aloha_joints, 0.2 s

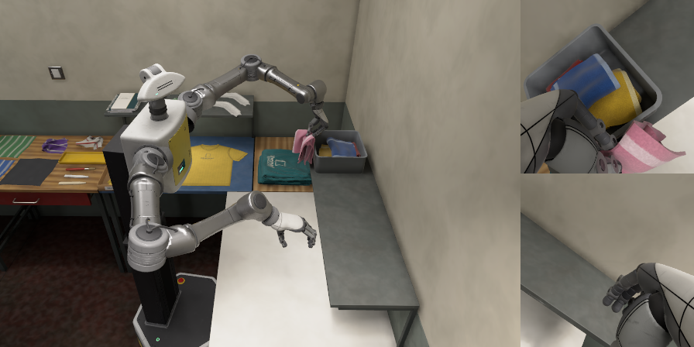R joints 59 86 -67 131 39 -51 72, 621 -308 482, 20 3 -98, 97 15 20, 69, tips 12 8 134, 25 94 135, 7 94 135, -11 94 131. L joints 80 77 -78 99 93 -78 48, 625 402 469, -49 -8 -87, -86 -13 49, 0, tips 16 -37 135, 26 -53 135, 3 -51 135, -11 -49 130. Torso joints 943. Base. Camera 649 -1256 1485, -13 79 -61, 99 16 0
[1.392, 1.352, -1.365, 1.736, 1.630, -1.357, 0.834, 0.00, 0.016, -0.037, 0.135, 0.026, -0.053, 0.135, 0.003, -0.051, 0.135, -0.011, -0.049, 0.130, 1.022, 1.509, -1.176, 2.284, 0.682, -0.890, 1.248, 0.67, 0.012, 0.008, 0.134, 0.025, 0.094, 0.135, 0.007, 0.094, 0.135, -0.011, 0.094, 0.131, 0.943, 0.000, 0.000, 0.000]

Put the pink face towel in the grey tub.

[1.392, 1.320, -1.365, 1.678, 1.640, -1.371, 0.807, 0.00, 0.021, -0.072, 0.119, 0.019, -0.034, 0.126, 0.005, -0.042, 0.130, -0.011, -0.052, 0.131, 1.021, 1.510, -1.175, 2.285, 0.681, -0.889, 1.249, 0.67, 0.011, 0.008, 0.134, 0.025, 0.094, 0.135, 0.006, 0.094, 0.135, -0.011, 0.094, 0.131, 0.943, 0.000, 0.000, 0.000]
